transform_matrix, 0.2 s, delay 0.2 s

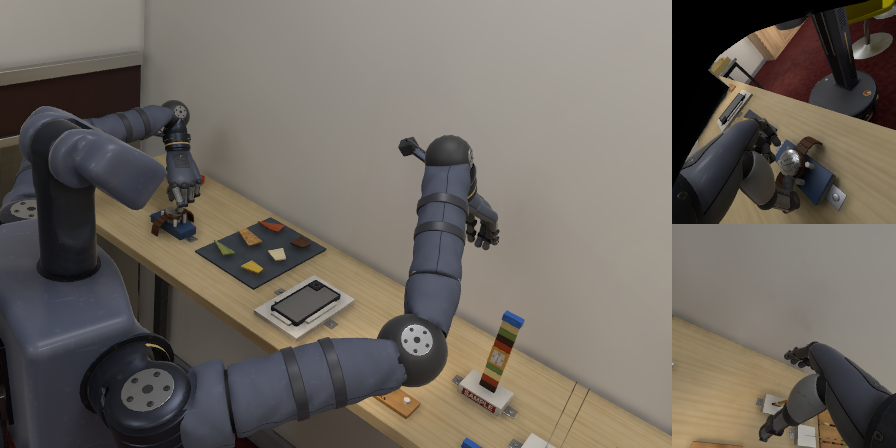R 666 -171 285, 0 0 -100, 100 0 0, 96, tips 15 -12 123, 21 106 124, 4 106 125, -13 107 122, -28 104 102. L 467 485 56, 0 0 -100, 24 97 0, 30, tips 16 -16 107, 16 -78 108, 6 -43 74, -10 -40 64, -21 -39 59. Camera -199 -741 855, 61 62 -49, 76 -62 16
right matrix: 0.000 1.000 -0.001 0.666 1.000 0.000 0.000 -0.171 0.000 -0.001 -1.000 0.285; gripper: 0.096; thumb: 0.015 -0.012 0.123; index: 0.021 0.106 0.124; middle: 0.004 0.106 0.125; ring: -0.013 0.107 0.122; little: -0.028 0.104 0.102
left matrix: -0.972 0.236 0.000 0.467 0.236 0.972 0.000 0.485 0.000 0.000 -1.000 0.056; gripper: 0.030; thumb: 0.016 -0.016 0.107; index: 0.016 -0.078 0.108; middle: 0.006 -0.043 0.074; ring: -0.010 -0.040 0.064; little: -0.021 -0.039 0.059

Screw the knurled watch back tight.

left matrix: -1.000 -0.003 0.000 0.452 -0.003 1.000 0.001 0.469 0.000 0.001 -1.000 0.125; index: 0.016 -0.079 0.108; middle: 0.006 -0.043 0.073; ring: -0.010 -0.040 0.066
